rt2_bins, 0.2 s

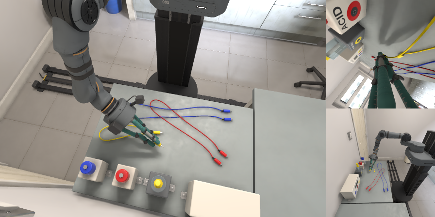R 608 35 61, 23 75 -63, -16 -61 -78, 15. Base. Camera 769 105 722, -41 -9 -91, -22 97 0

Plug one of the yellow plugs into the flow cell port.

0 130 132 128 128 128 99 255 128 128 128
